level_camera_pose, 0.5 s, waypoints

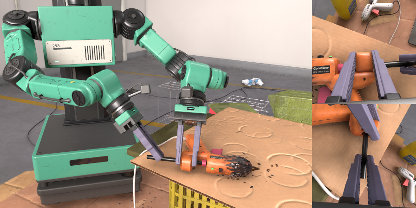R 5 363 660, 61 74 -26, -20 -18 -96, 9. L 74 362 628, -13 82 -56, -98 -1 21, 28. Camera 752, 0 32 95, 100 0 0
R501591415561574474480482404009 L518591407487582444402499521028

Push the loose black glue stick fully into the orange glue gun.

R504590415563573473479483404000 L514590408481581445403492522000
